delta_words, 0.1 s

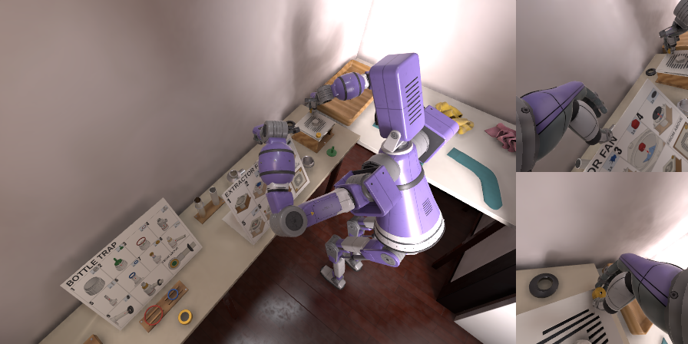R 266 1127 1175, -1 100 -1, -4 0 100, 17, tips 15 29 124, 24 61 126, 7 61 125, -10 43 56. L 10 914 757, 0 100 0, 42 0 -91, 33, tips 15 -23 124, 24 -71 126, 7 -71 125, -10 -40 66. Base. Camera 2097, -2 82 57, 100 2 0

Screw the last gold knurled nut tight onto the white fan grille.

R right 1 away 1 cw 25 close 15t501515496i498492498m500494498r500500500 L right 0 tipaway 0 open 1t500500500i500500500r500500500 B500500500
